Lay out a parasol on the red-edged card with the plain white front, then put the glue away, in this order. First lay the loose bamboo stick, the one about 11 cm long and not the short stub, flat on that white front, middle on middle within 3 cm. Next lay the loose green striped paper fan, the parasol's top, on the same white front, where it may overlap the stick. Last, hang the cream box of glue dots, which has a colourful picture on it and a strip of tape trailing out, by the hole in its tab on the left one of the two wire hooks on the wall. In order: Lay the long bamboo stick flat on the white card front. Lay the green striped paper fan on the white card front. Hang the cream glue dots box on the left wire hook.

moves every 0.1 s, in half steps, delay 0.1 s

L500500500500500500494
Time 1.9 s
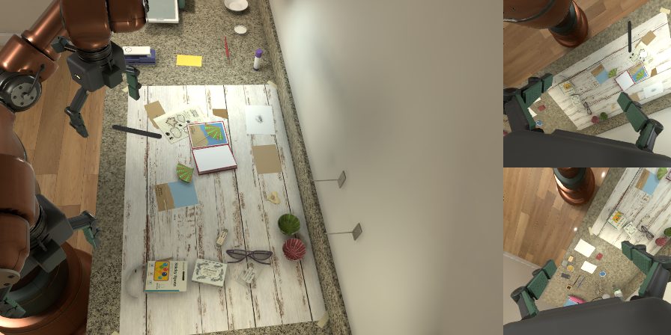C555 R442678310500600500559500581138e364629275 L442690407500600500559500581138e433648490

L502510501499492502500
L507528504496478505488
R498500499 L511542505493464509500
L512550508493460509491
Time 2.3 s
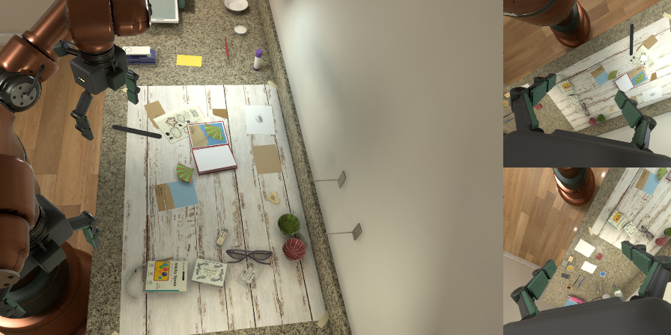C555 R442678310500600500559500580138e364629275 L443693407498600499552502585126e434650490

L514550508493458509500
L512550508493458509491
L513550506493458510500
L513550506493458510491
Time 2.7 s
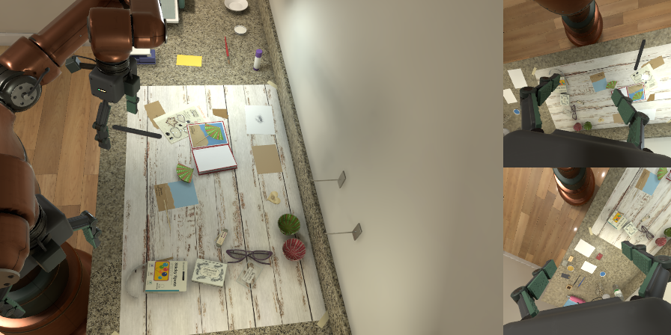C555 R442678310500600500559500580138e364629275 L446703408492599492524509597113e440668495

L513550506493458509500
L513550506493458509490
L513550506493460509500
L513550506493460509490e493576517
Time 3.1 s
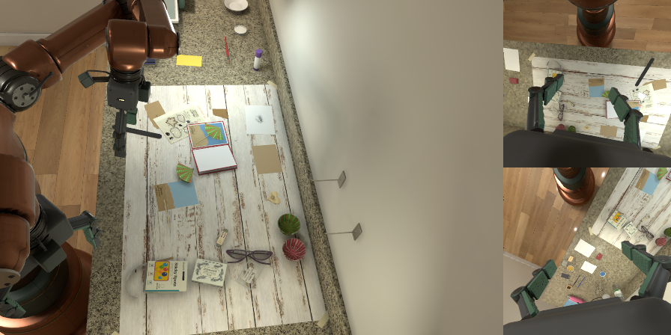C555 R442678310500600500559500581138e364629275 L448712409490598486499514599100e442680497

L513550506493460509500e484566520
L512550508493458509491e472550525
L512550508493458509500e468540526
L513550506493458509491
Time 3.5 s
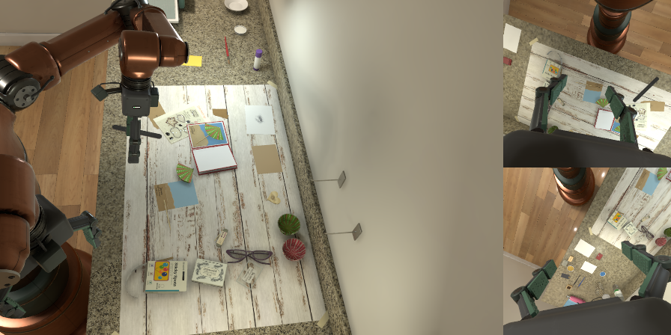C555 R442678310500600500559500581138e364629275 L451721411488597479472518594088e439693500

L513550506493458509500
L515548506493458509491
L515550506493458509500
L513550506493460509491
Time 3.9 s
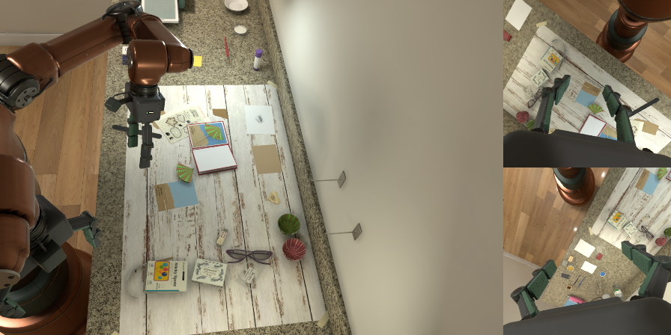C555 R442678310500600500559500580138e364629275 L454731412489595471447519583075e433702504

L513550506493460509500
L513550506493458509491
L515550506493458510500
L515550506493458509491
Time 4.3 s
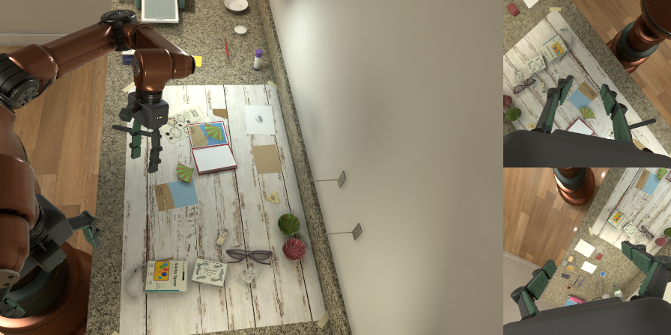C555 R442678310500600500559500580138e364629275 L456740413492593465426518565063e427712507

L515550506493458509500
L513550504493458509491
L513550504493458509500
L513550504493458509491
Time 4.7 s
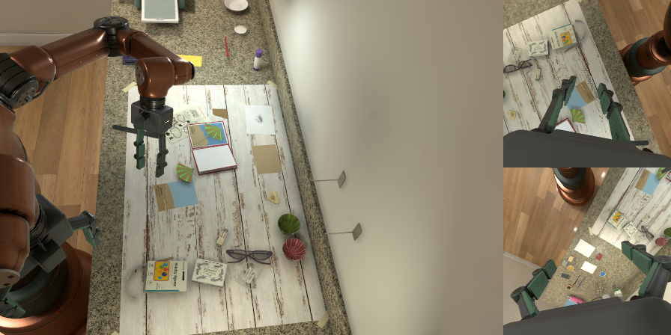C555 R442678310500600500559500580138e364629275 L459750414496591459410515542050e419720509

L513550504493458509500
L514550502493458509490
L515550500493458509500
L513550499493458509492
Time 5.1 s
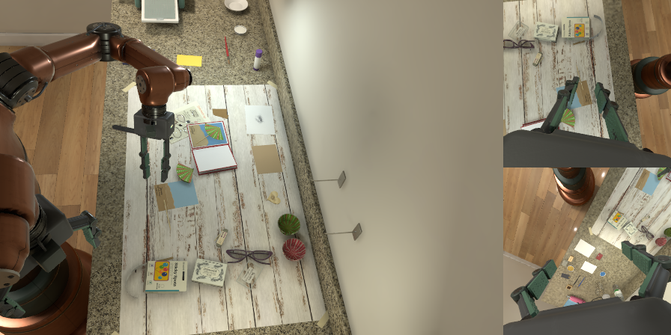C555 R442678310500600500559500580138e364629275 L462759414503589455402511515037e412727510

L513550497493458509500
L513550497493458509500
L512552495492458508500
L513552491492458508500
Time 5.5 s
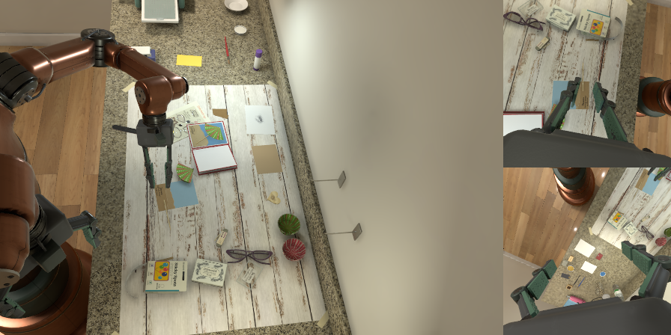C555 R442678310500600500559500580138e364629275 L465769414510588453401505488032e406734509

L513556485494468507500
L513564475497482503500
L511554476
L506532485500498500500
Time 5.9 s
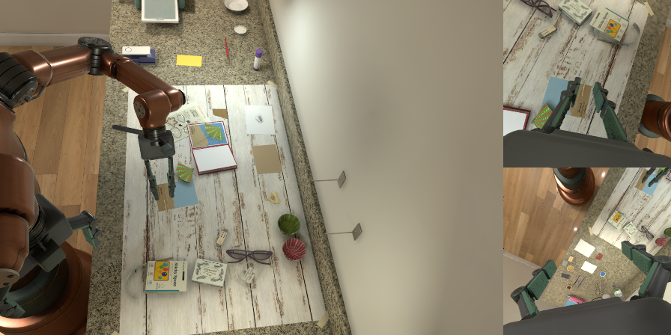C555 R442678310500600500559500580138e364629275 L467780411515586452404500470032e402740507

hold
hold
hold
L501502498500500500493
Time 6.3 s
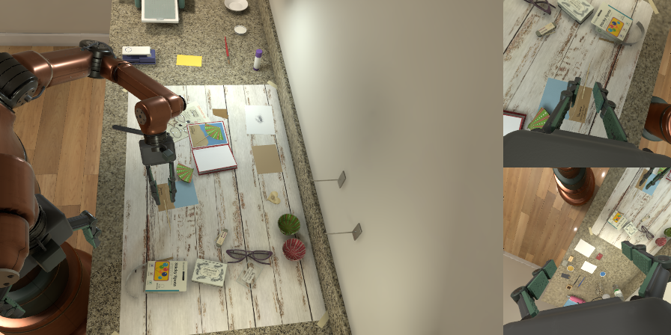C555 R442678310500600500559500580138e364629275 L467782410515586452405500470032e402742506

L504520487
L507540475500498500488
L509552469
L508550471
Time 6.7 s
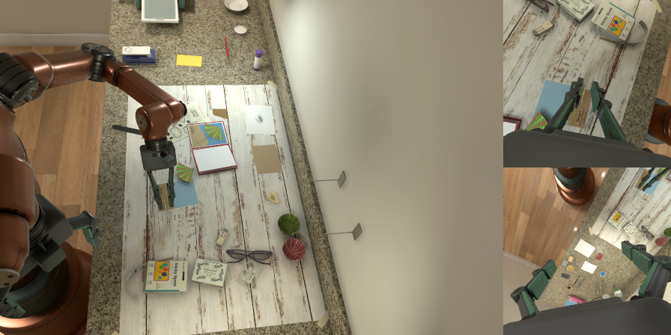C555 R442678310500600500559500580138e364629275 L468787407515587452405500469020e403744504

L506540477
L505530483
L503516490
hold
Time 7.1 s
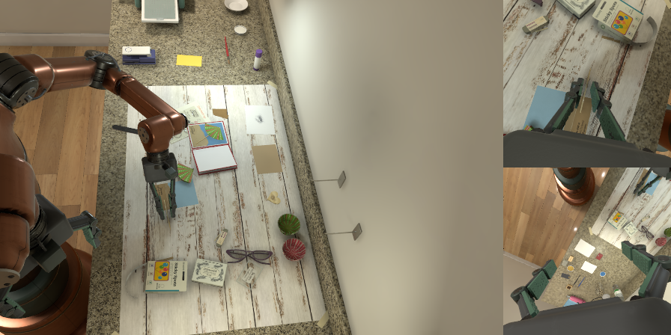C555 R442678310500600500559500581138e364629275 L470794403515587452405500469020e404748501

hold
hold
L499506498500500500490
L499506498500500500490
L499506498500500500490
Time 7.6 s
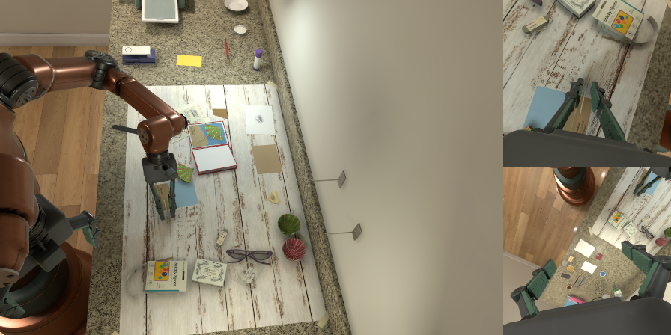C555 R442678310500600500559500580138e364629275 L469794402516586452405500469017e405749500

L500504500500500500483
hold
hold
L500502500
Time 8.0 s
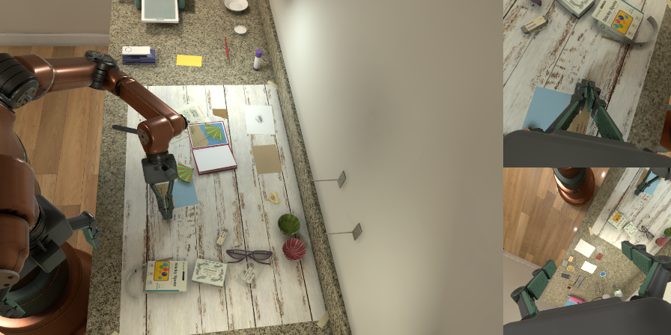C555 R442678310500600500559500580138e364629275 L470795402515586452405500469003e404749500

hold
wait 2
L500484500500502500500
L501462502500506500500
L504436507500518500500
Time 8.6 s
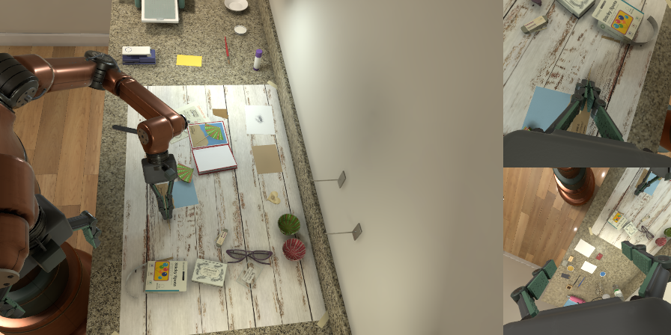C555 R442678310500600500559500581138e364629275 L469794402515586452405500469002e405749500

L506428514500532500500
L516434531500542500500
L526450549500544500500e533460509
L536470564500544500500e525470507
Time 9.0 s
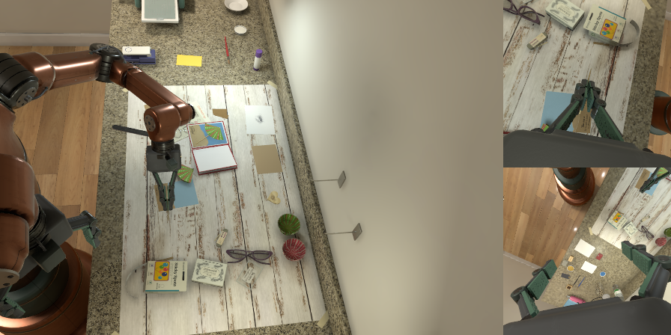C555 R442678310500600500559500581138e364629275 L471782405507587450401500486002e411741503

L538486571500542500500e524476503
L542496574502542501500
L542498574502544501500
L542500574502544501500
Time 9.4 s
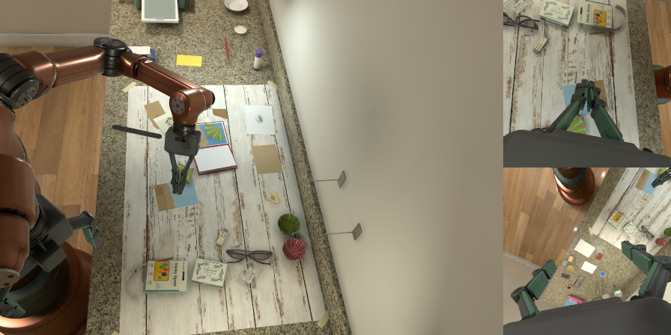C555 R442678310500600500559500580138e364629275 L478778418493586450401500514002e416736504

L539502575501544498500
L539500575501544498500
L541500576502544499500
L542500574502542499500
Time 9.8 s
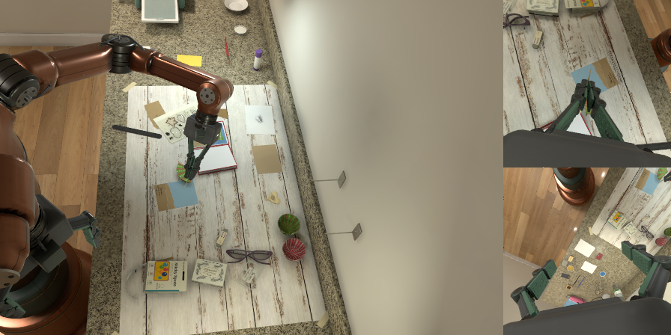C555 R442678310500600500559500580138e364629275 L486779432479586453409500541002e423731502

L542500574502542499500
L540502573502544499500e557444483
L539504575502544499500e559434481
L538518571502544499500e558450472
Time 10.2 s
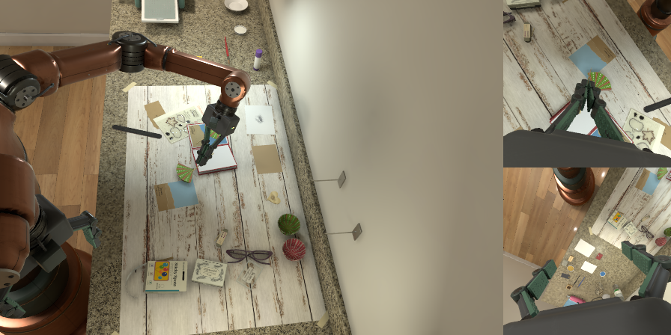C555 R442678310500600500559500580138e364629275 L494779445467586461423500564002e433724499

L534534564501542498500e553488461
L523556544502542499500e543512456
L513568527502538499500
L506564510502526499500
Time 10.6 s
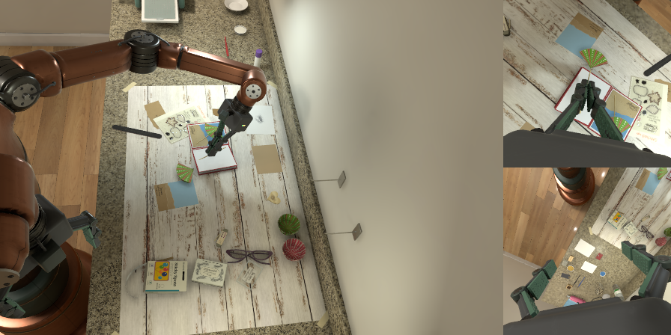C555 R442678310500600500559500581138e364629275 L500784457458586471444501583002e443719492

L501550502
L498528499
L498512499
L498502499501500498500
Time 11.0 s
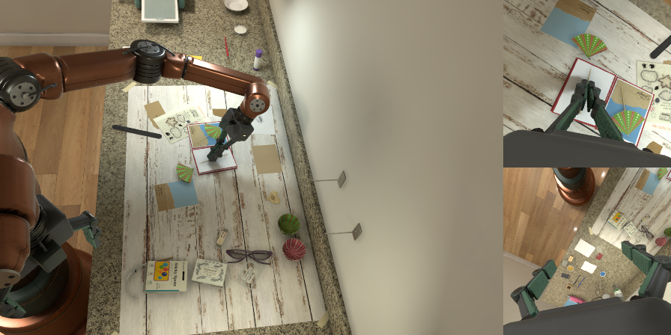C555 R442678310500600500559500580138e364629275 L501794458455586477454500589002e446723487

hold
hold
L501500498500500500510
L501500498500500500508
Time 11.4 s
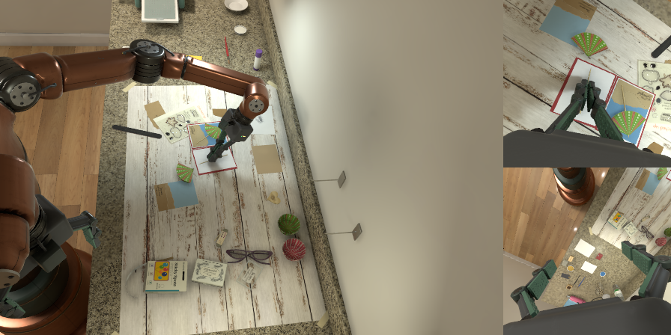C555 R442678310500600500559500580138e364629275 L501794458456587477454500589002e446723488

hold
hold
hold
hold
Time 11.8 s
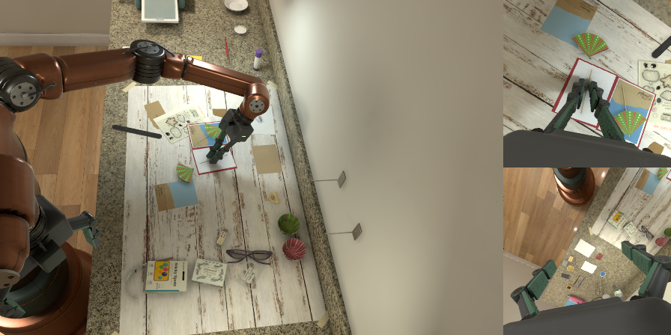C555 R442678310500600500559500580138e364629275 L501794458456587477454500589014e446723488

L498484501
L498466499502496499506
L497452497507484496500
L493452494513470491514
L486456490517462490500
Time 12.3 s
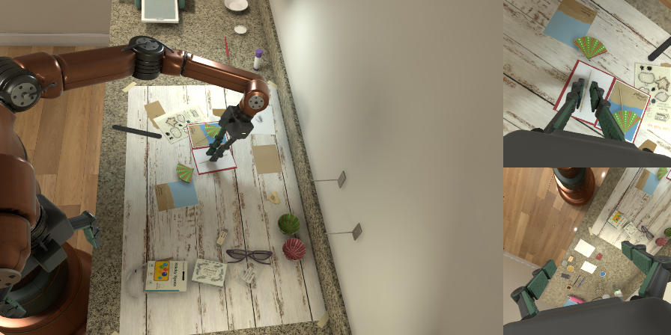C555 R442678310500600500559500581138e364629275 L501789458457587477451499587019e445720490

L481460486518460488512
L475468478517460490500
L470476475515460490514e455472541
L466486472515460490500e457478536
